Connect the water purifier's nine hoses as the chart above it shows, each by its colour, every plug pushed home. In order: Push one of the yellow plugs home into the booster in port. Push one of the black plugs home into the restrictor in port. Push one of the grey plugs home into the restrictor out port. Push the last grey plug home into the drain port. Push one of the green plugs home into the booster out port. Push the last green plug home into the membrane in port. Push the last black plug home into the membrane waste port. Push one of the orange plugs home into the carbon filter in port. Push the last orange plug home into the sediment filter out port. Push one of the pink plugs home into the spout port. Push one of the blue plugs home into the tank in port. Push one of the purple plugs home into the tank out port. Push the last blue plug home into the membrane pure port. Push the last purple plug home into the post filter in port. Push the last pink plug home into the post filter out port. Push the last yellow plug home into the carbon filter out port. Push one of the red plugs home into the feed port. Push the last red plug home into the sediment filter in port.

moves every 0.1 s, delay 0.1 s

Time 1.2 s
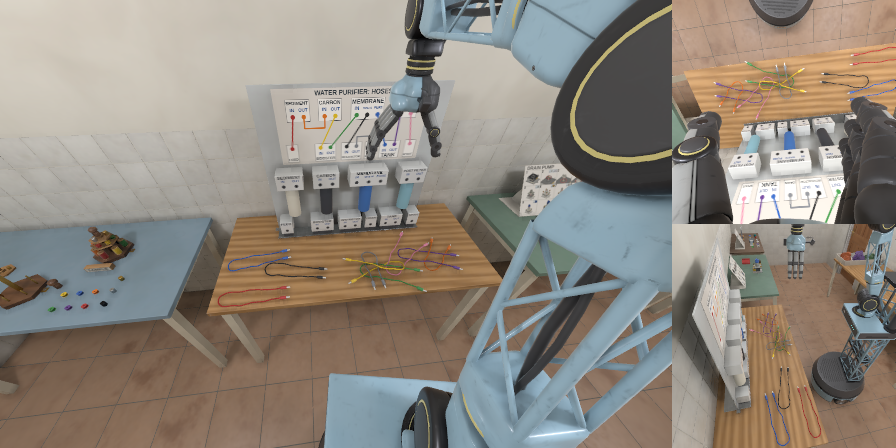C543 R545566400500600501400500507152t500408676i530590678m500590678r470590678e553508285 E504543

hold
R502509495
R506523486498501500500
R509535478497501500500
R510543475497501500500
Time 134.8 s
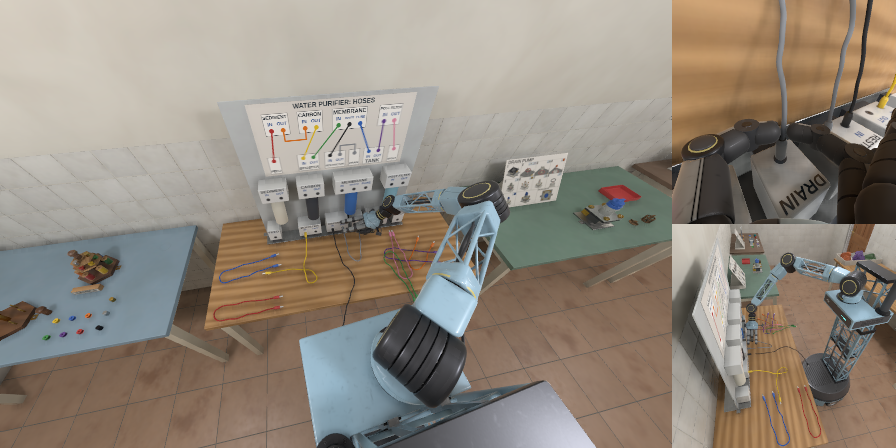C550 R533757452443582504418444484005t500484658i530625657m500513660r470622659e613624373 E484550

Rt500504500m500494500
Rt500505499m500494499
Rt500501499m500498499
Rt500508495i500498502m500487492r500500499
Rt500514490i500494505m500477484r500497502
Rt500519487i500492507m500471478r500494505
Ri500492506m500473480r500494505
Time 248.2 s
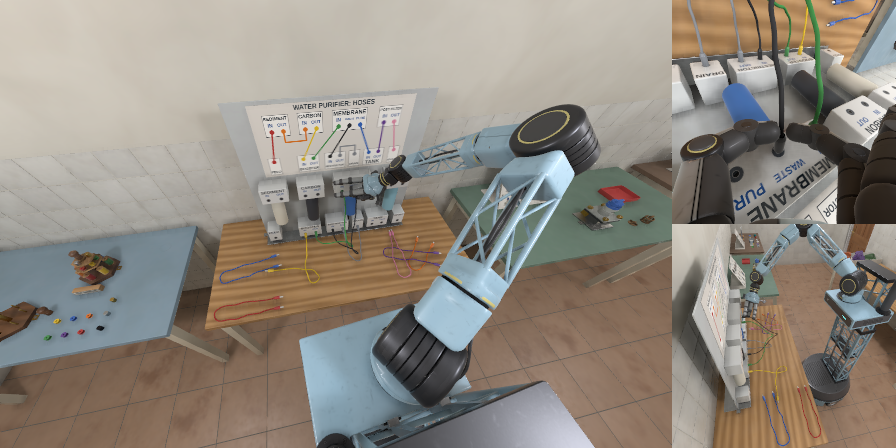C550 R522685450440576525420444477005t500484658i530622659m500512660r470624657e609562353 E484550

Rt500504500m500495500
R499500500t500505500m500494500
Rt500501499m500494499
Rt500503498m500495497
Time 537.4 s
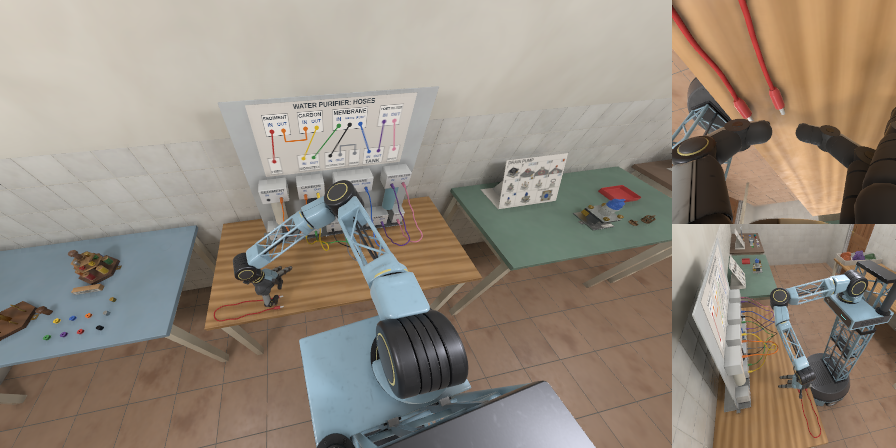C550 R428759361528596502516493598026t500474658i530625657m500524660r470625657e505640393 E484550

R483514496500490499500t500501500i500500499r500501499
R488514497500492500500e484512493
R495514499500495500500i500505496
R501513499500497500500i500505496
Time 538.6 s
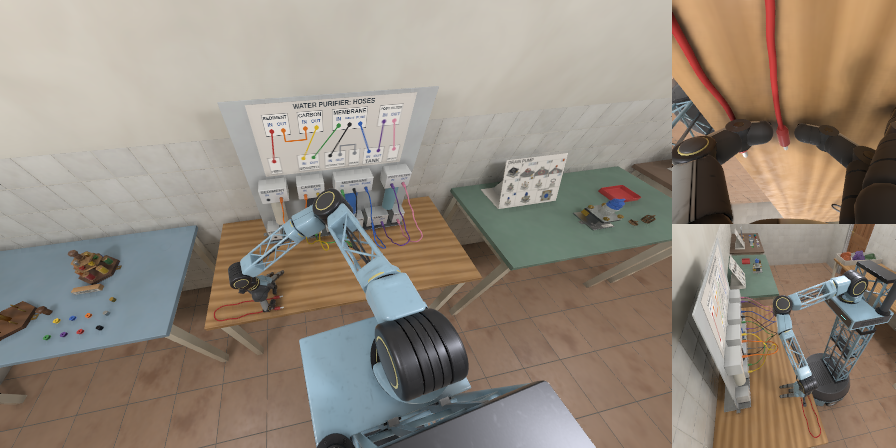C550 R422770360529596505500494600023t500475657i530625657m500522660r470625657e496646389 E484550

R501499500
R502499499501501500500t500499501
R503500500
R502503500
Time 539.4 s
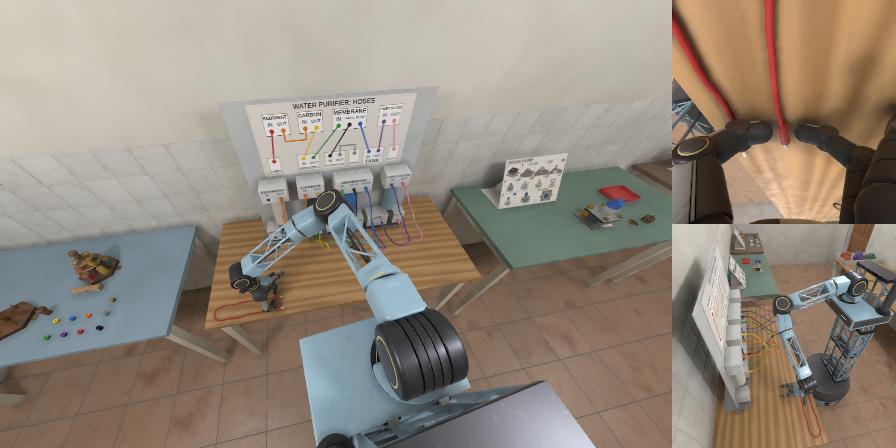C550 R423770360529596505501494600024t500475658i530625657m500522660r470625657e496646390 E484550

Rt500502501m500498500
Rt500505500m500495500
hold
Rt500504500m500495500
Rt500503500m500495500
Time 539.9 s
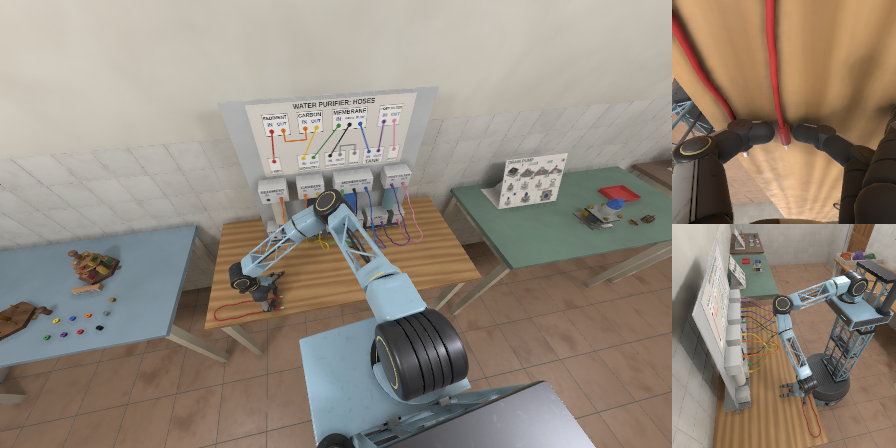C550 R422770360529596505501494600017t500478657i530625657m500519660r470625657e496646390 E484550

Rm500495500
Rt500503501m500495500
Rt500503501m500500501
Rt500503499i500499501m500493497r500498502
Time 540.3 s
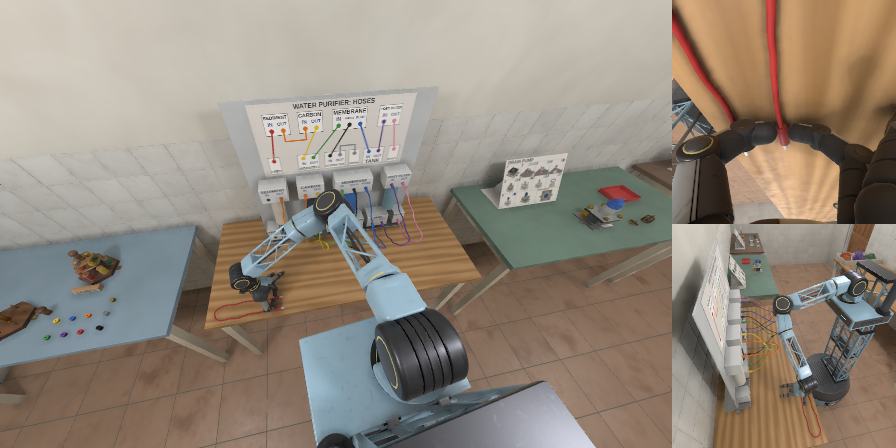C550 R423770360529596506501494600011t500480657i530625657m500514660r470625657e496646390 E484550

Rt500509495i500496503m500483490r500493506
Rt500515491i500492507m500474482r500493506
Rt500515491m500474481r500492506
Rt500516491i500492506m500473481r500492506
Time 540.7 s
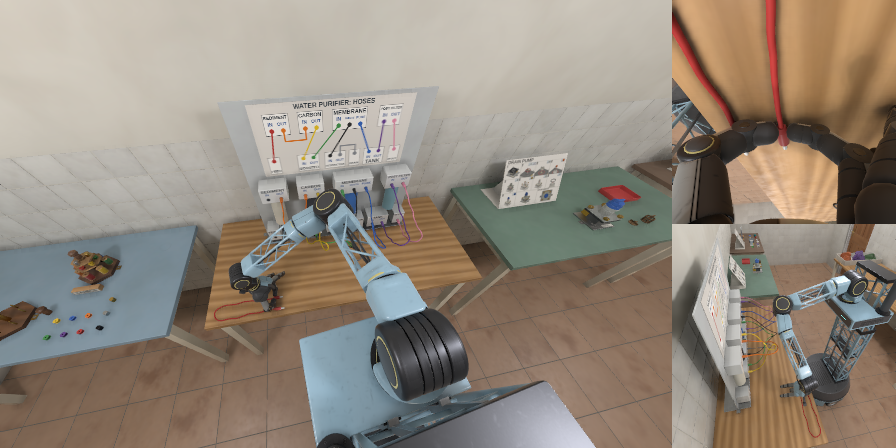C550 R423770360529596506501494600007t500482656i530622660m500513660r470620661e496646389 E484550

Rt500516492i500491507r500492506
Ri500491507r500492505
Ri500492506m500472481r500492505
Rm500472480r500492505
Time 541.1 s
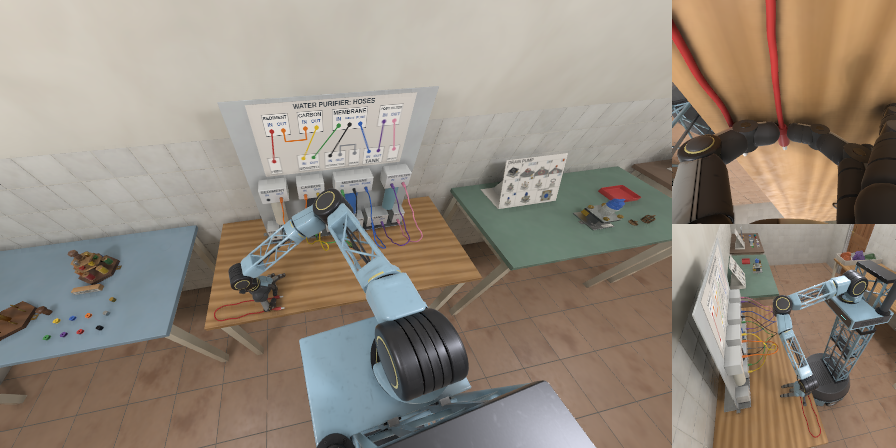C550 R423770360529595507501492600007t500483656i530619662m500513660r470611668e496646389 E484550

R500499499i500492506r500492505
R497490499499499500500r500492505
R495477501498496500500i500492506r500494503e500487502
R494464509498489500500t500513493i500492505m500474482r500496502e506478505
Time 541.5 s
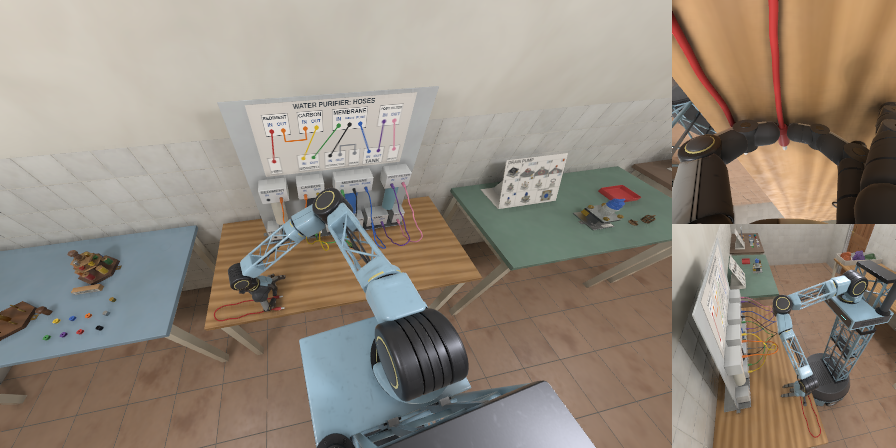C550 R422768360529596508500492600007t500483656i530614666m500513660r470601674e496644389 E484550

R495455518498481500500t500510495i500493504m500479486r500496502e508469506
R497450526497474500500t500507497i500494504m500484490r500495502e512460507
R498449531497470500500t500508496i500494503m500481488r500497501
R499451536497469500500t500511495i500496502m500479486e520462506
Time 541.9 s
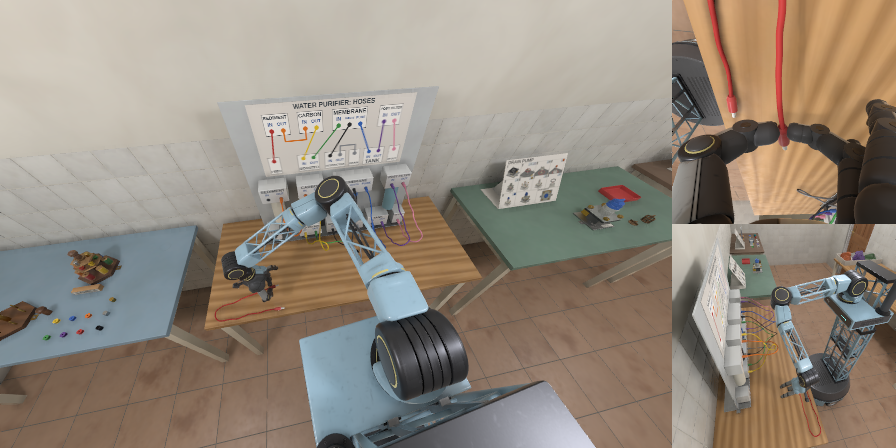C550 R420749367525596512473495596007t500483657i530605672m500513660r470596676e499631392 E484550

R499457541498470500500t500512493i500500499m500477484e525468506
R498472547498469501500t500514492i500499500m500474482e524477505
R496487551499468501500t500516491i500497501m500472480e521487504
R495505550499468500500i500495503e518500504
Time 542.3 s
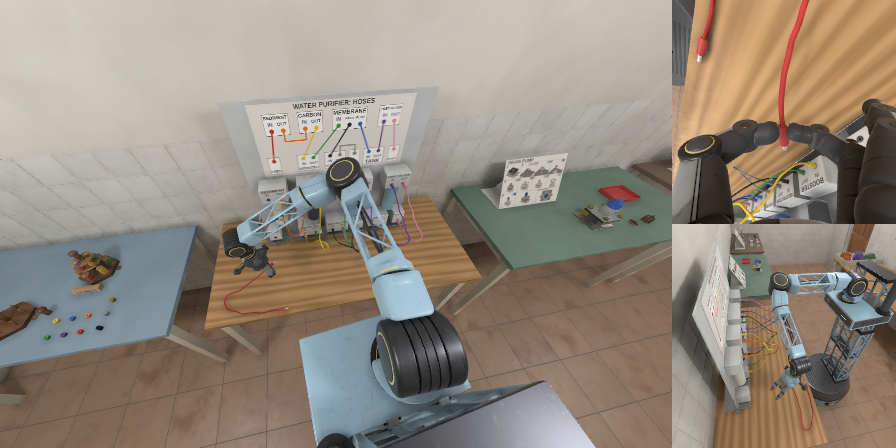C550 R419732385517597519432498573007t500483657i530602673m500513660r470594677e509617394 E484550

R496521548499467500500t500517491i500495502m500471479e506496501
R497532544500466501500i500496502e505499501
R498535541501466503500e510511503
R499535540501469503500e515520504
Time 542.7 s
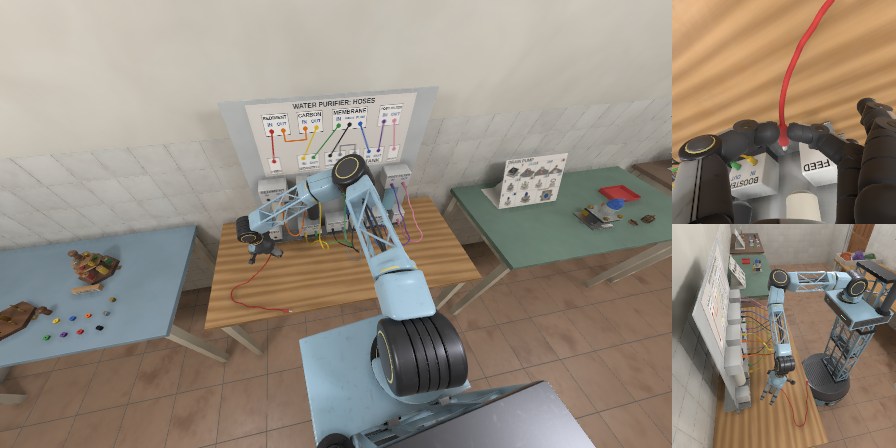C550 R417739406506597523405499531006t500483657i530596676m500513661r470594677e514616395 E484550

R498531541501473503500e516524504
R496524535501483503500
R496515528501493502500
R498508515501498501500
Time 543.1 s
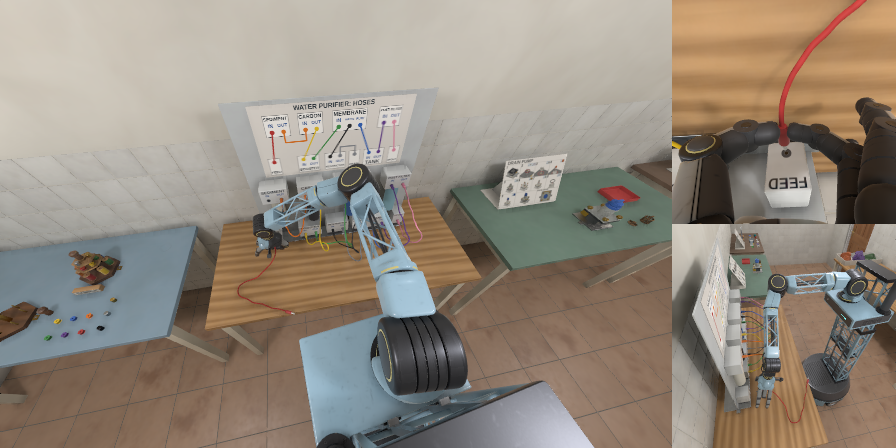C550 R416753423495597524400496493006t500483657i530595676m500513661r470594677e518626396 E484550

R499502505
R500500501t500515492i500499500m500471479
Rt500512494i500497501m500476483r500497501
Rt500508496i500495502m500481488r500495502
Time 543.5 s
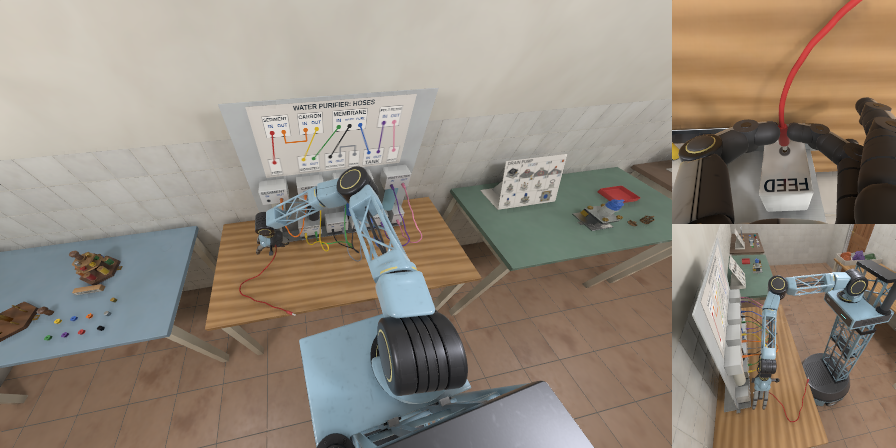C550 R416755428493597525400495492006t500483657i530595677m500513661r470594677e517628396 E484550

R500502503500501501500t500506497i500497501m500484490r500497501
R499503507500502501500i500499500r500501500
R499503506t500507497i500502499
hold
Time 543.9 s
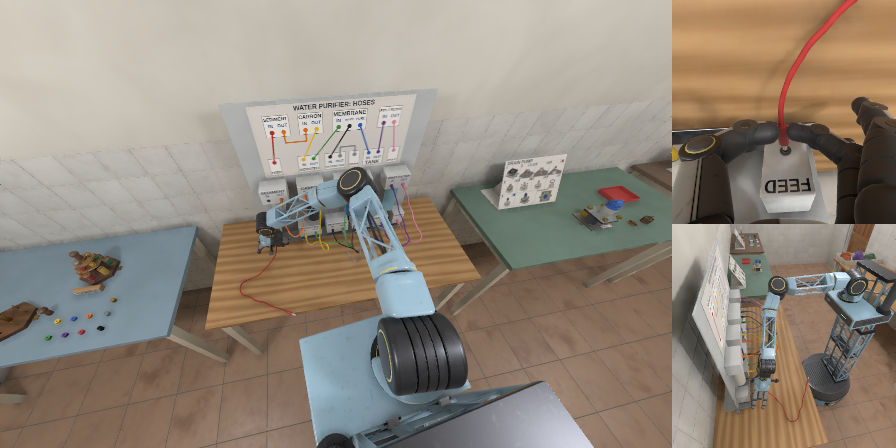C550 R416755429493597525400495493007t500483657i530591678m500513661r470591678e517629396 E484550

Ri500503499r500501499
hold
hold
hold
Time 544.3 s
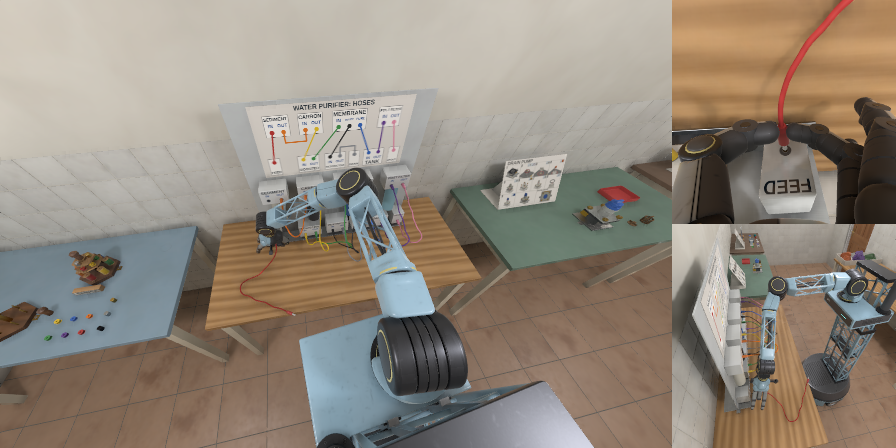C550 R415756430493597525400494493007t500482658i530594677m500512661r470593677e517629396 E484550

hold
hold
R500500502498500500500
R499500504497500500500
R499500505497501500500
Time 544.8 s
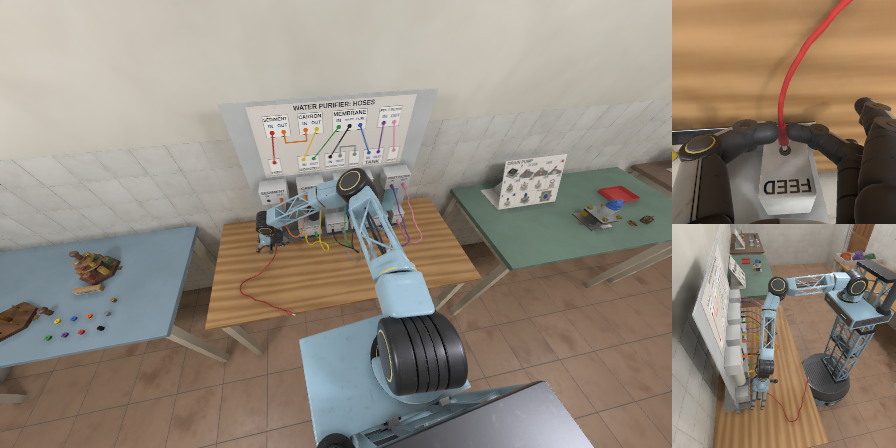C550 R415756430493597524400494493007t500482658i530594677m500512661r470593677e517629396 E484550

R499501504498501499500
R499502504
R499502504499500500500
R499502504
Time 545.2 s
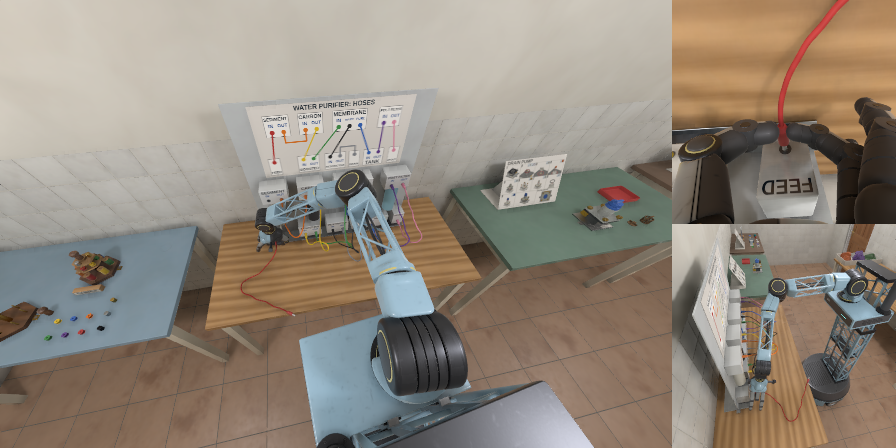C550 R415757432494598521400495495007t500482658i530594677m500512661r470593677e516631396 E484550

R499502504
R499501503
R500500503
R500499504
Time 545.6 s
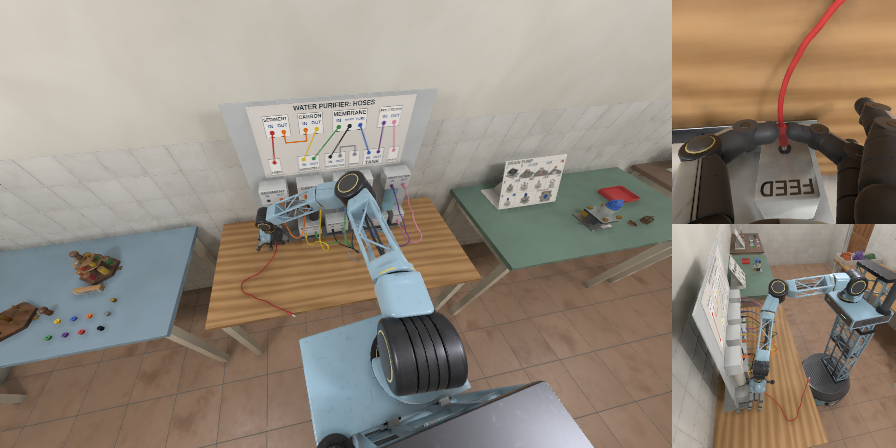C550 R414757434494598520400495495007t500482658i530594677m500512661r470593677e516632396 E484550

R499499505t500508496m500483489r500501500
R499500506t500510495m500480487
R499500507t500512494m500478485e500506500
R500500506t500514493m500476483e501504500
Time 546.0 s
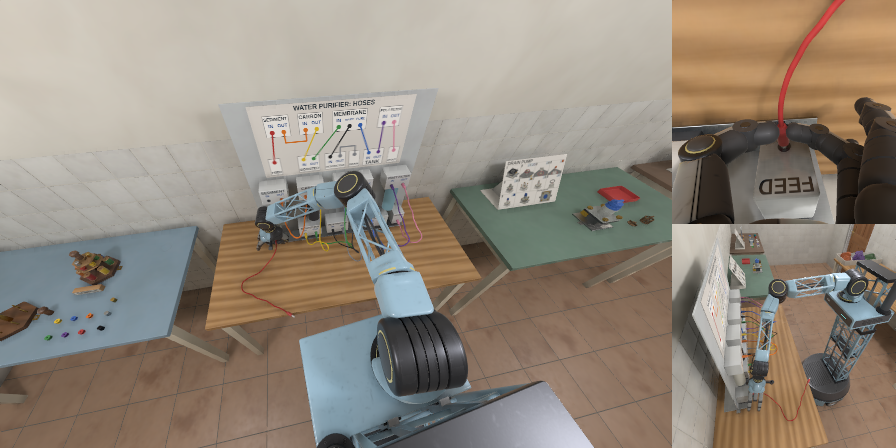C550 R414757435494598520400495495007t500482658i530594677m500512661r470594676e515632396 E484550

Rt500515491m500473480e501501500
Rt500517490m500471478
hold
hold
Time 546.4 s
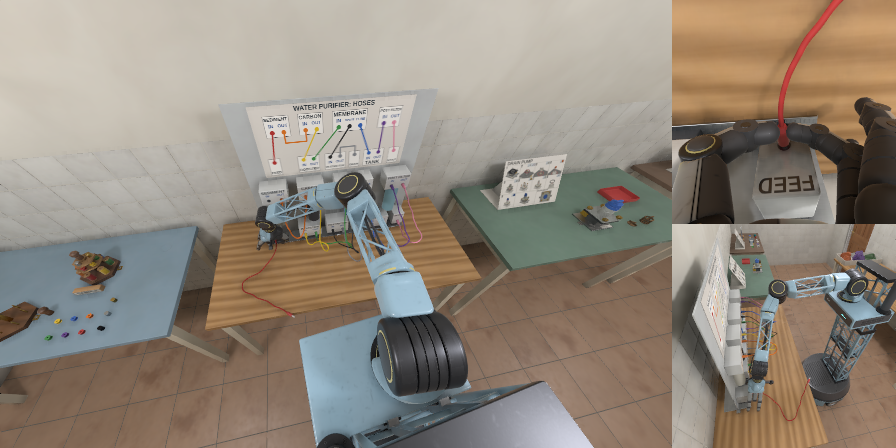C550 R414758436494598520400495495006t500483657i530594677m500512661r470595676e515633396 E484550

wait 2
R500500502t500514492m500474482
R500500500t500506497m500488493
R501501497t500499500m500499500
R502503493m500501500
R502504490t500499500
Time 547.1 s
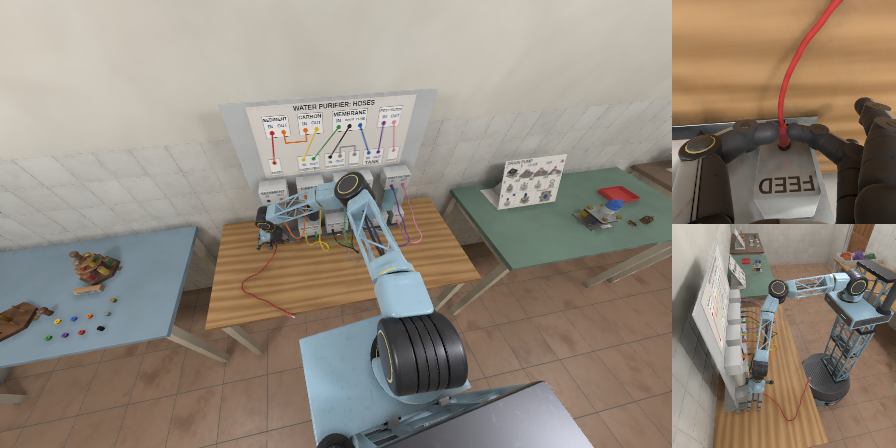C550 R414758435494598521400495495007t500482657i530594677m500513661r470595676e515633396 E484550

R502504491t500498500m500501500
R501502495t500497500m500503500
Rt500494500i500513494m500507499r500512494
Rt500496500i500519489r500519489
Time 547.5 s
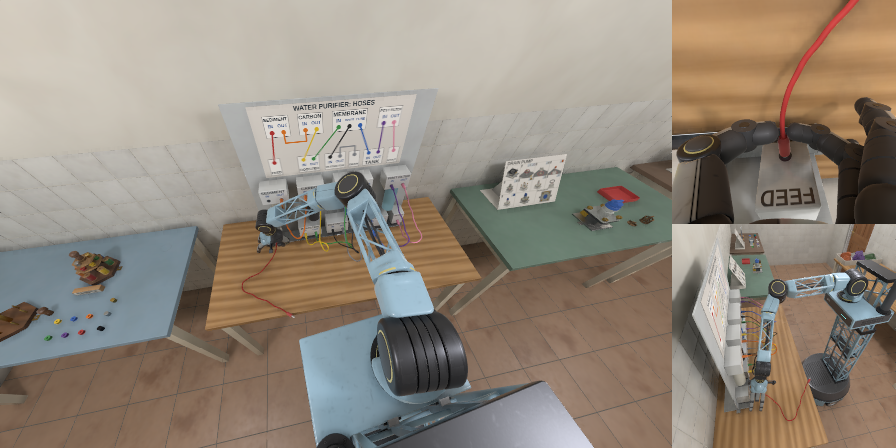C550 R415759432494598520400495495010t500481657i530594677m500514661r470595676e516633396 E484550

R500500500t500498500i500523486r500523485
Ri500518487r500516489
Ri500512491r500512491
Rt500504501i500506494m500497500r500508494
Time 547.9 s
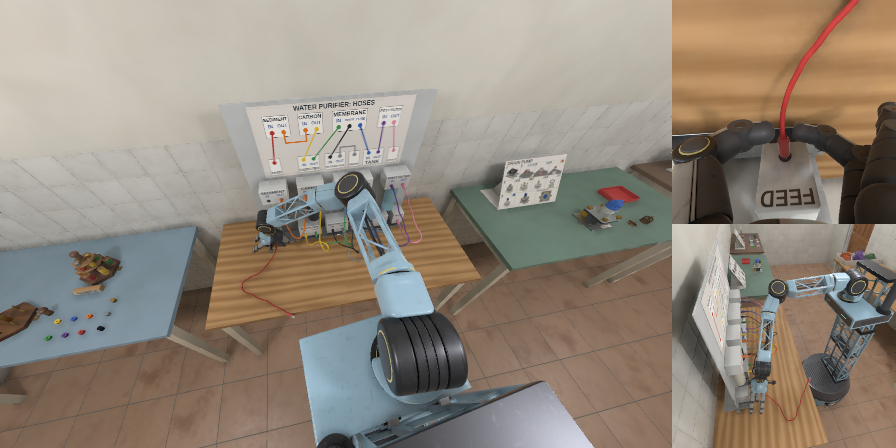C550 R415759432494598520400495495020t500477657i530618663m500520660r470616663e515633396 E484550

Rt500505501m500495500
Rm500495500
Rt500504500m500495500
Rt500504500m500495500
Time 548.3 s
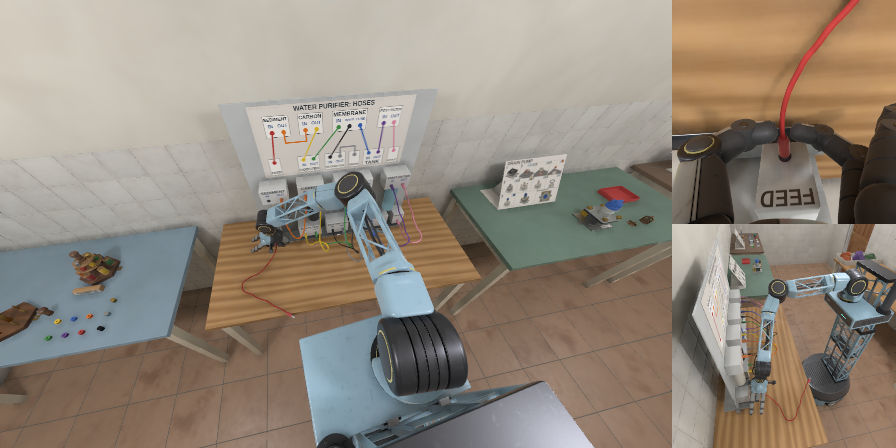C550 R415759432494598520400495495012t500481658i530620661m500516660r470625657e515633396 E484550

Rm500495500
Rt500504500m500495500
Rt500504500m500495500
Rt500505499m500494499
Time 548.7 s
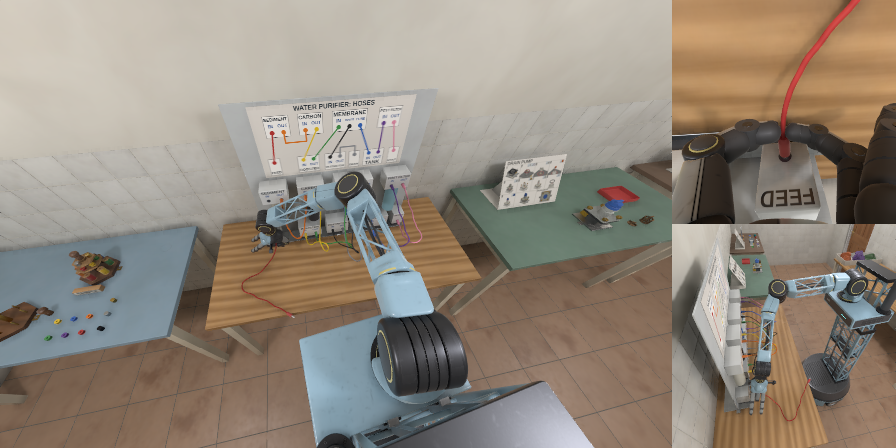C550 R415759432494598520400495495003t500484659i530619662m500511661r470625657e515633396 E484550

Rt500501499m500498499
Rt500508494i500503497m500486491r500498502
Rt500515490i500499500m500476484r500494505
Rt500519487i500496503m500471478r500492507
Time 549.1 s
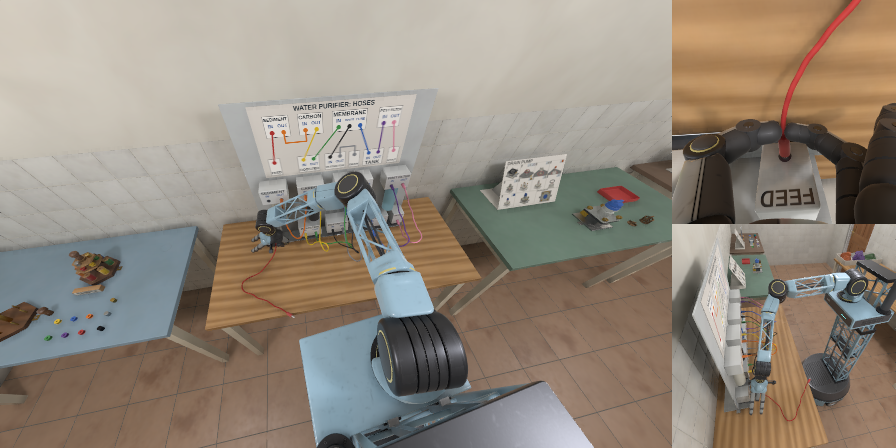C550 R415759432494598520400495495000t500486658i530618663m500509660r470624658e515633396 E484550

Rt500515490i500494504m500476483r500492506
Rt500511494i500494504m500482489r500492506
Rr500492506
R500500501t500513492m500480487r500492505
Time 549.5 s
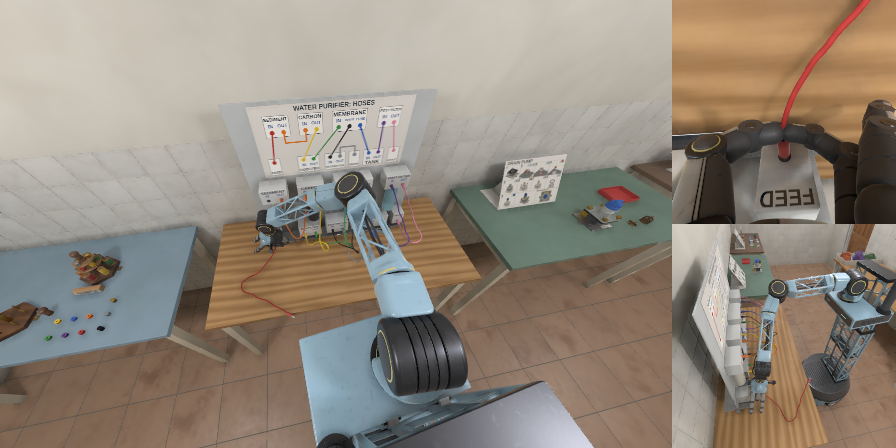C550 R415759432494598520400495495000t500488657i530606672m500507659r470614666e515633396 E484550

R499500505t500515491m500477484r500492505
R499500508t500517489m500474481r500494504
R499499511r500493504e499506500
R499499514
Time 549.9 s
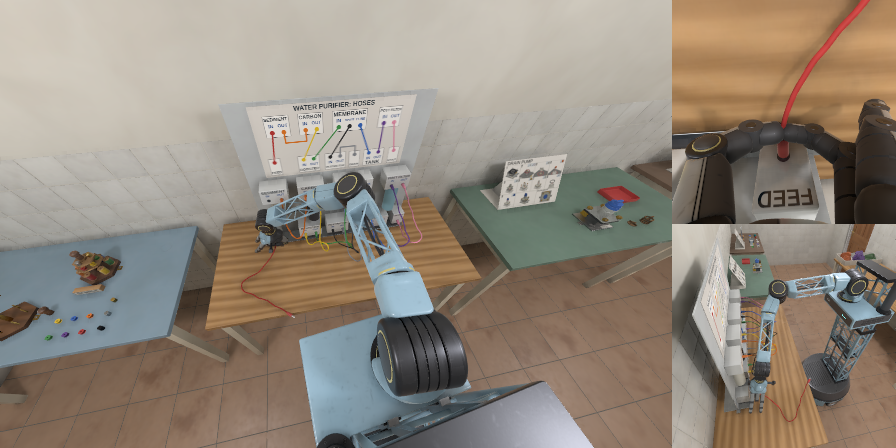C550 R414759433494598520400495494000t500488657i530603673m500507659r470606671e515633396 E484550

R499499517r500497501
R498499517r500497501
R499499515r500497501
Rr500496502
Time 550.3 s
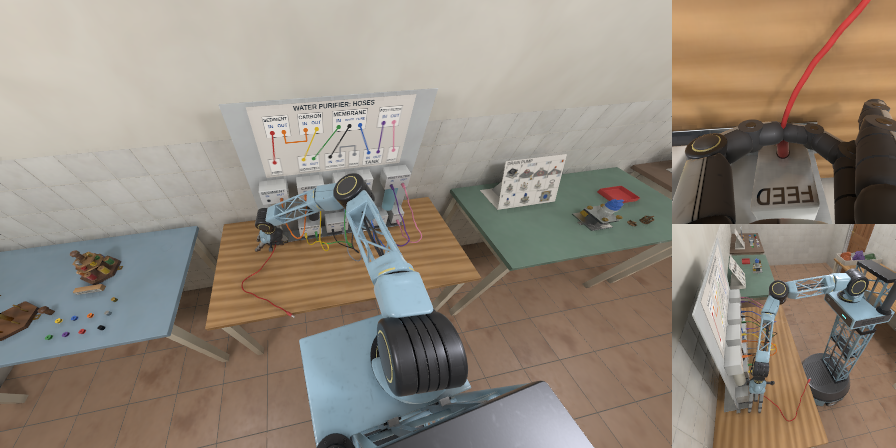C550 R414759435494598520400495494000t500488657i530603673m500506659r470600674e514634397 E484550

Rr500496502
R499499514
R499499513t500516490i500506496m500476483r500499500
R500499510t500508494i500509494m500487490r500509495
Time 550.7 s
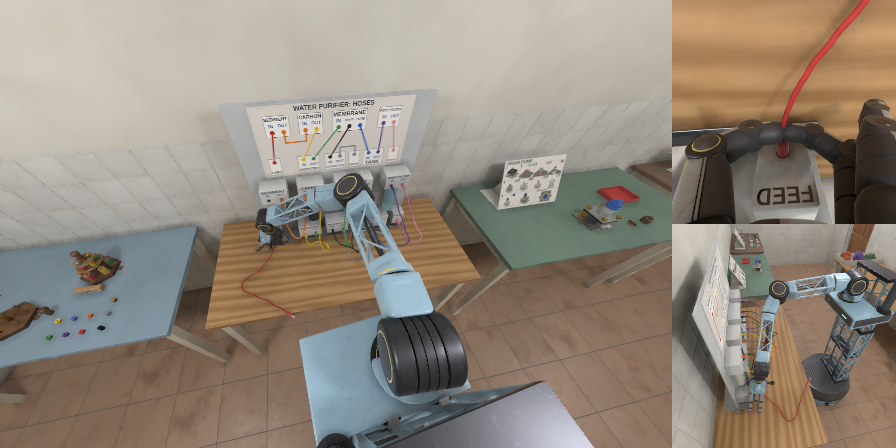C550 R414759435494598521400495495000t500488657i530603673m500507659r470596676e514634397 E484550

R501499506t500495500i500516488m500505499r500519489
R502499502t500487502i500520485m500515501r500522487
R502496497t500486503i500518486m500517502r500519487
R503489489t500488501i500513489m500515501r500513490e506492502
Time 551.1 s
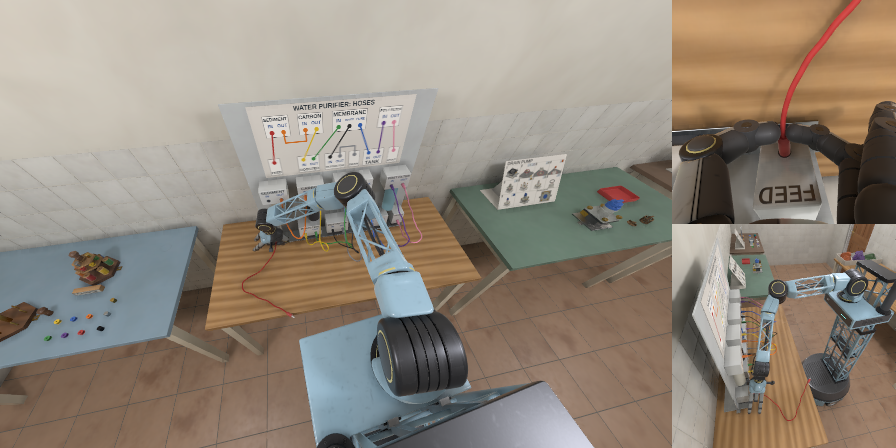C550 R414759434494598521400495494005t500484657i530613667m500512659r470612667e515633396 E484550

R504482480500504500500t500495500i500505496m500506501e507486502
R508478469501513500500t500499499i500501499m500501500
R510479462502521499500t500501500m500498500e500479500
R511488458502526498500i500501499m500498500e500495500
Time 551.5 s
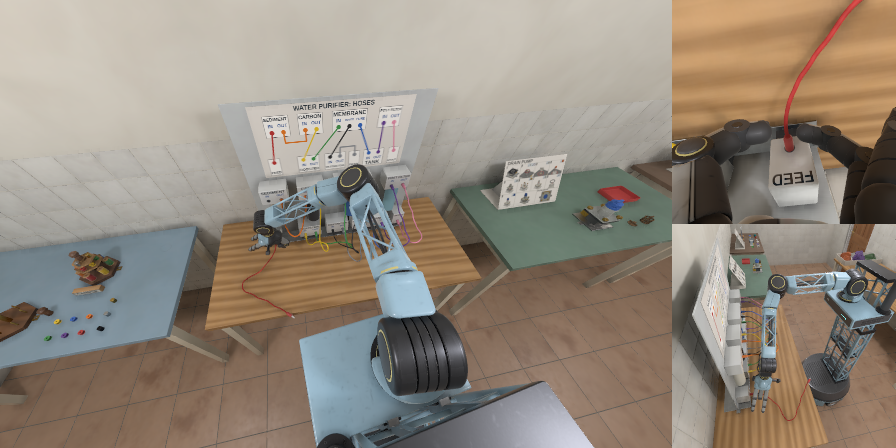C550 R417751423496597523400494508027t500474658i530624658m500524660r470624657e517626396 E484550

R511492461502529498500t500501500
R513496460502531498500
R514499457502532498500e491499498
R515500455501532499500e491504498
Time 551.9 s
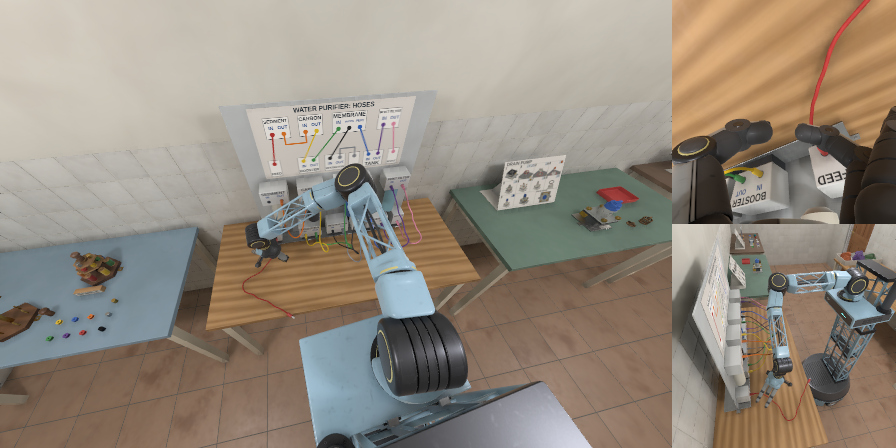C550 R422750405508596525413494550025t500475658i530623658m500523660r470625657e515624396 E484550

R518502454501533499500e494508499
R518502454501534498500e493510499
R517503454501534498500e491510499
R517505454500534497500e492514498
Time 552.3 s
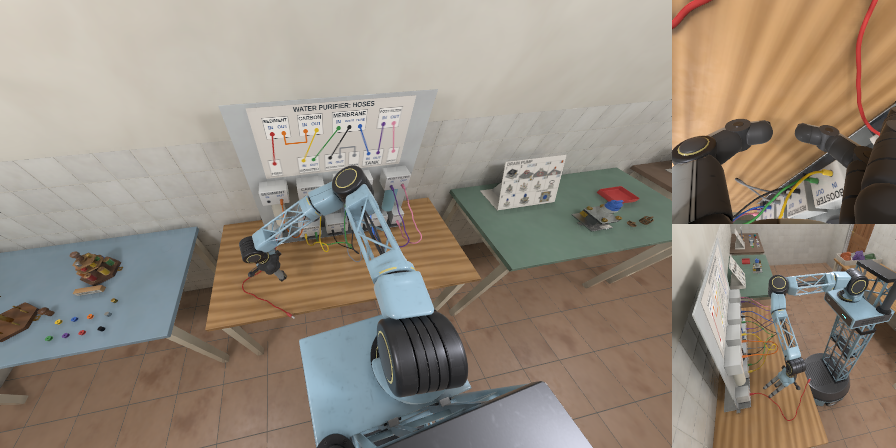C550 R429749385520596520449493585024t500475658i530623658m500523660r470625657e513626396 E484550

R517503455500534497500e496513499
R518503455500534497500e498516499
R518505454500534497500e502517500
R517505455499534496500e504518500
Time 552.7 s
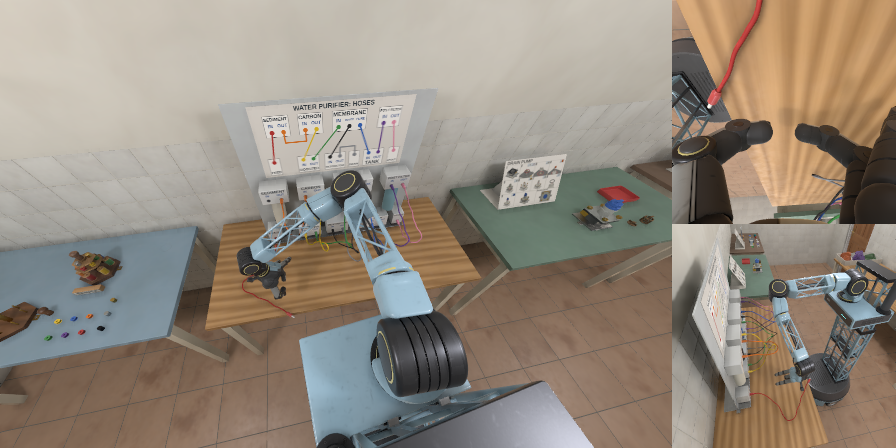C550 R437750365530595508498493600024t500475658i530623658m500523660r470625657e512631395 E484550

R516506456498534496500e506519500
R516509457498533496500e510523500
R515512460498531497500e513524500
R511517470498522498500e510523499
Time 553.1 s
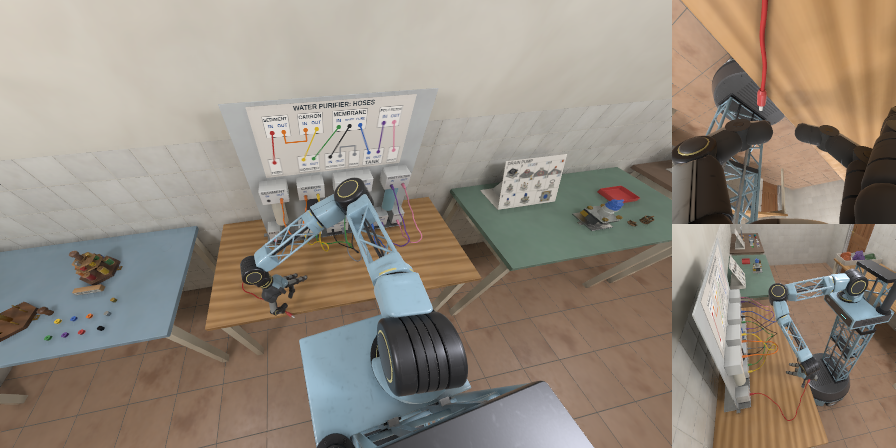C550 R443753348535594492541492591024t500475658i530623658m500523660r470625657e515639395 E484550

R506520484498512499500e505520498
R502515493499505499500e501514498
R501506498e500506499
Re500500500
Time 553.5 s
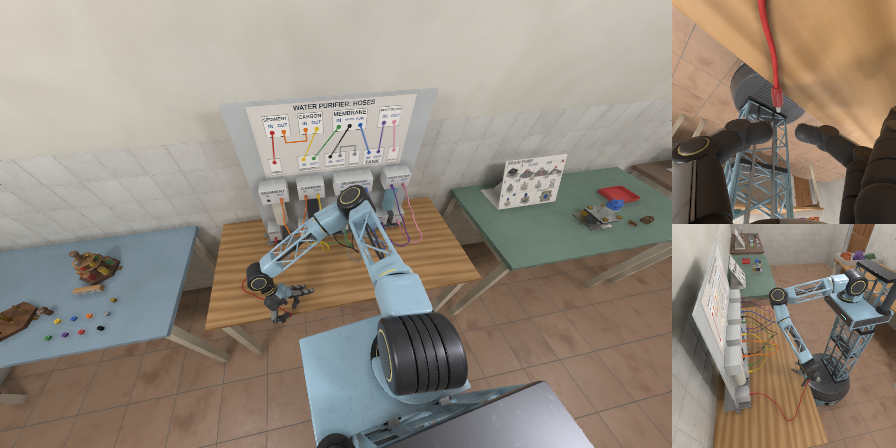C550 R446760339534593483560492580024t500475658i530623658m500523660r470625657e517647395 E484550

hold
R499500500
R495507503500497502500
R489515506501494503500
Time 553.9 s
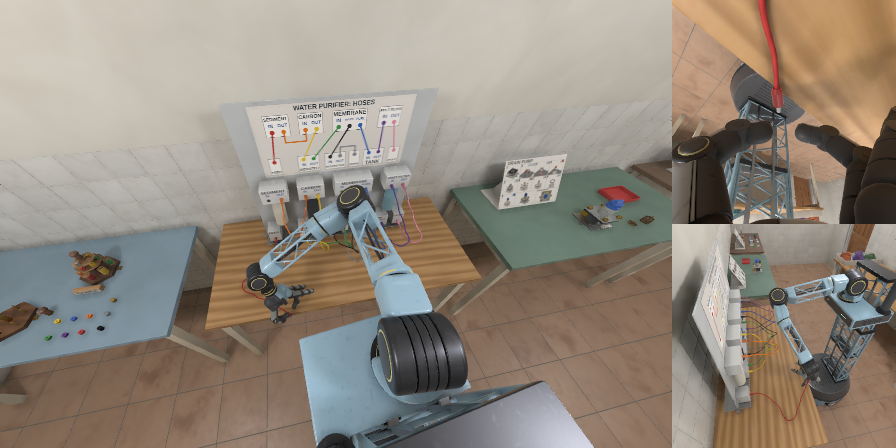C550 R446760340534593483560493580024t500475658i530623658m500523660r470625657e517647395 E484550

R488518506502494503500
R490516504502496502500e492508497
R494514502502497502500e496511497
R498513501e498508498
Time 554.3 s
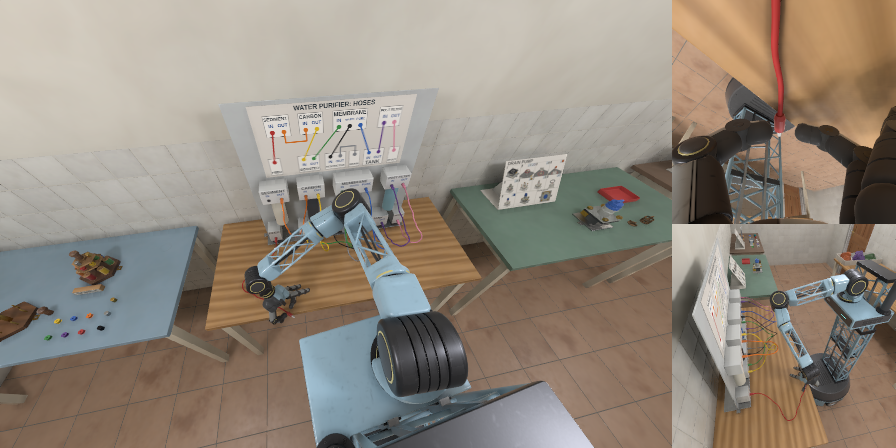C550 R442768342532594488554493584024t500475658i530623658m500523660r470625657e513650394 E484550

R500509500
R500503500
hold
hold
Ri500501499m500499500
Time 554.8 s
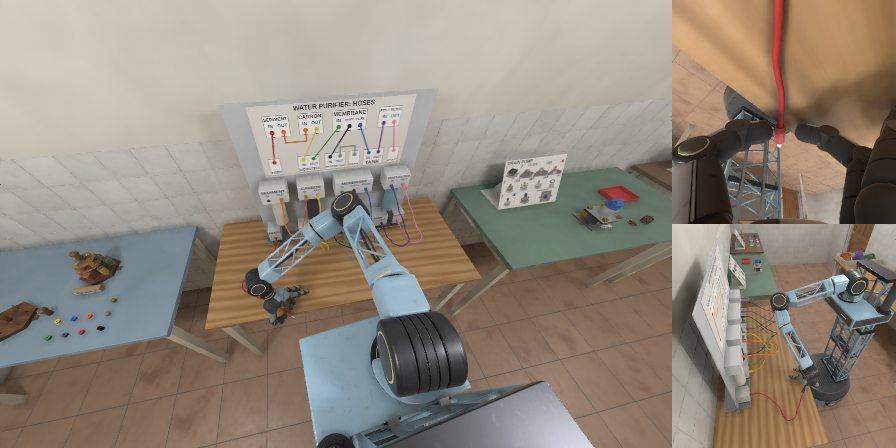C550 R441771342531594489553493585024t500475658i530623658m500523660r470625657e512652393 E484550

Rt500504500m500496500
Rm500495500
Rt500504500m500495500
Rt500504500i500502498m500495500
Rm500495500
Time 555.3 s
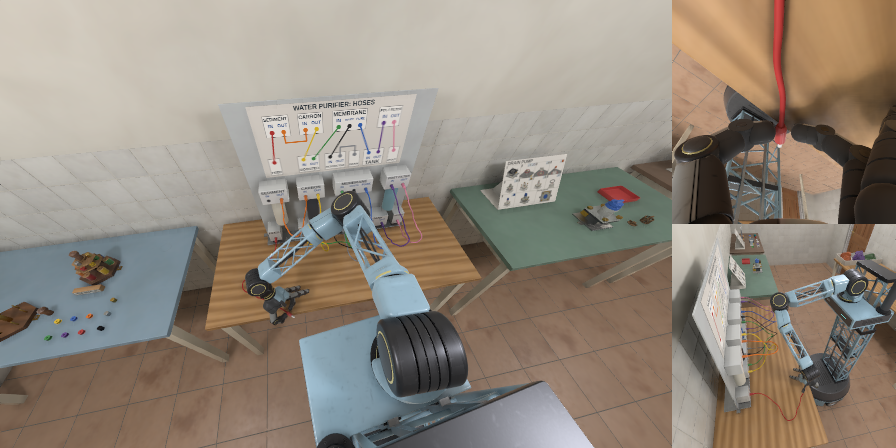C550 R441771342531594489553493585016t500478658i530623659m500518660r470625657e512652393 E484550

Rt500503500m500495500
Rt500504500m500495500
Rt500504500m500498500
Rt500504497i500501499m500492495r500499501
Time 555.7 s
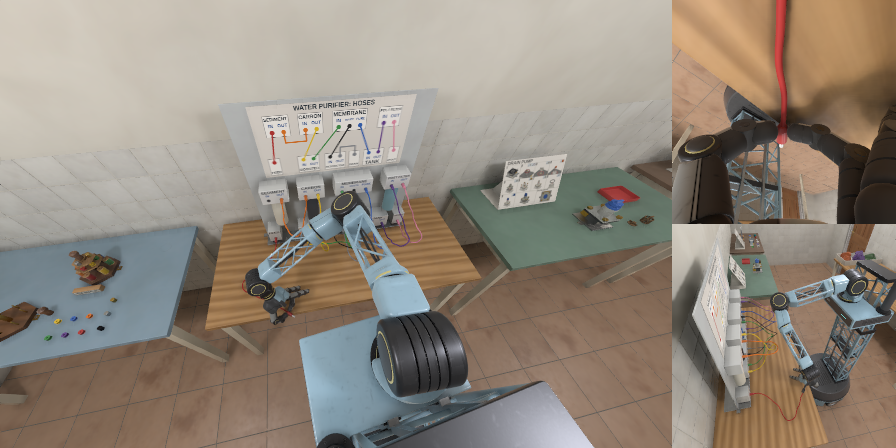C550 R441771342531594489553493585009t500481658i530622660m500513661r470625657e512652393 E484550

Rt500510493i500498501m500482488r500495504
Rt500514490i500495504m500476483r500492507
Ri500493505r500492506
Rt500516490i500494504m500474482r500492506
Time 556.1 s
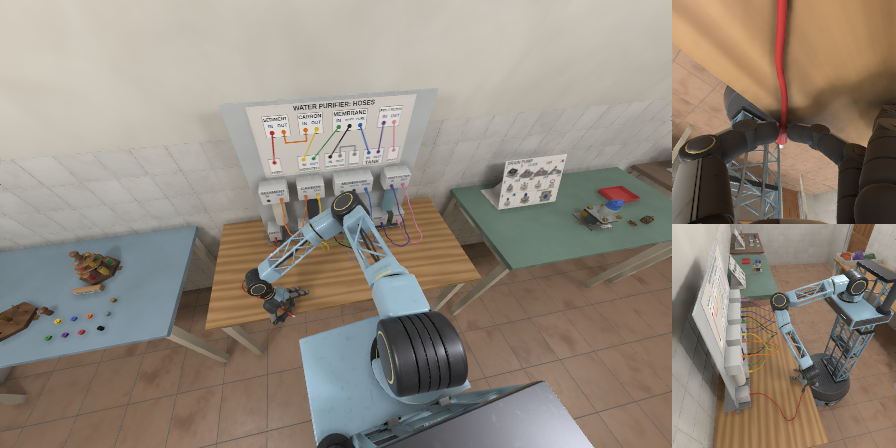C550 R441771342531594489553492585007t500482658i530617664m500513660r470619662e512652393 E484550

Ri500494504m500473482r500492506
Rt500517489i500495504m500472481r500492505
Rr500492505
R500501499i500496503m500472480r500492505
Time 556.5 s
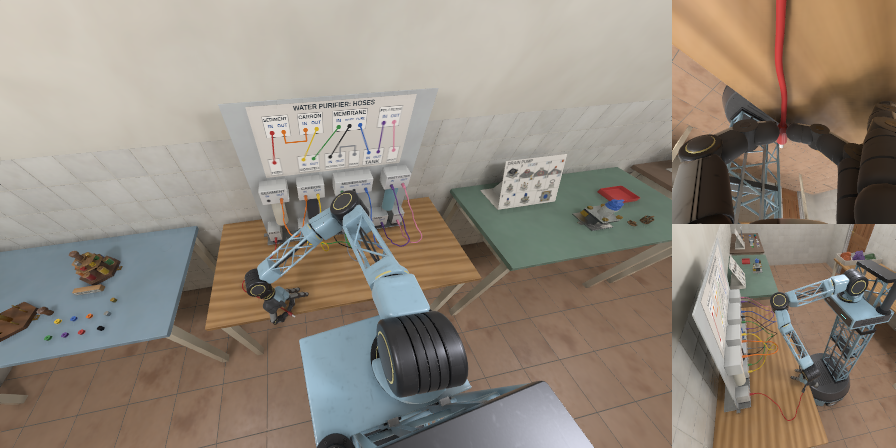C550 R441771343531594490553491584007t500482658i530613667m500513660r470609669e511651393 E484550

R497493501r500492505
R494483505498499501500r500492504
R491477519498495501500e505485504
R489475534498489501500e505482504
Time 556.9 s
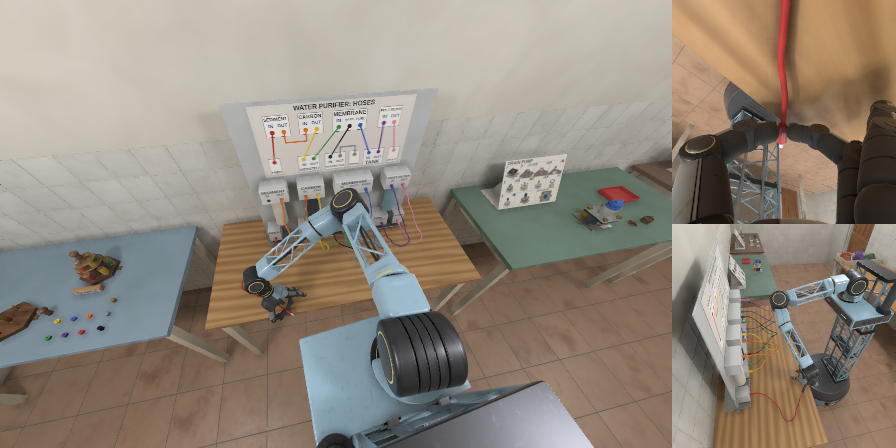C550 R439766344531595490551493585007t500482658i530609670m500513660r470599674e511649393 E484550

R489475545498485502500i500499501r500496501e504478504
R489476551499481503500e505477504
R489471551498477503500e506474504
R488466547498473503500e504472503
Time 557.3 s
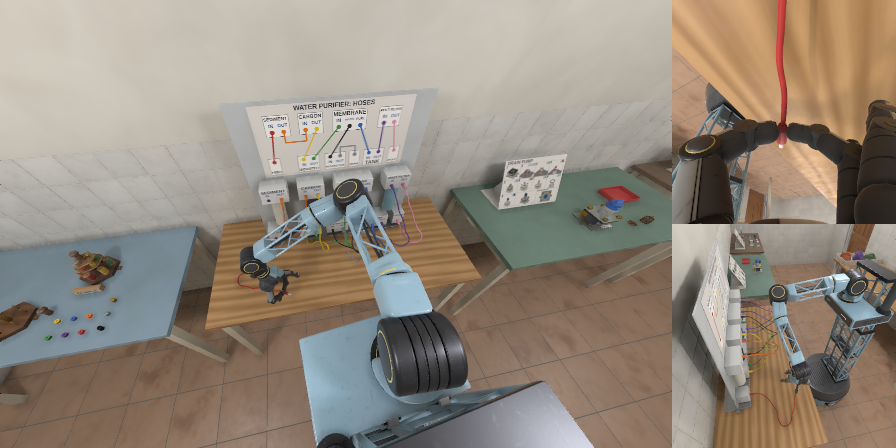C550 R435755364530595495528496596007t500482658i530608671m500513660r470595676e514640395 E484550

R488459539498470503500e503470502
R489453530497467502500
R490450524497466502500e505466501
R490450522496466501500e507468500
